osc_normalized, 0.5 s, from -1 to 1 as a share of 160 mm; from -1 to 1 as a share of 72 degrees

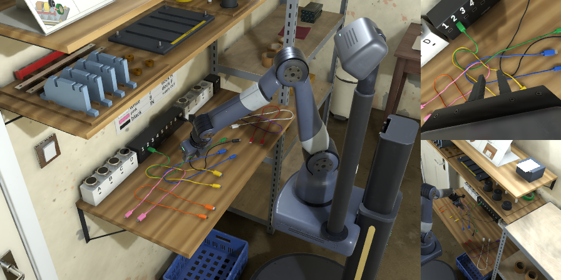R 503 143 1011, 44 -19 -88, -39 -92 1, 28. Base. Camera -216 1256 2085, 39 -69 -60, -88 -48 -1

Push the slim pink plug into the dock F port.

[0.197, 0.748, 0.001, 0.001, 0.006, 0.637, 0.49, 0.000, 0.000, 0.000]
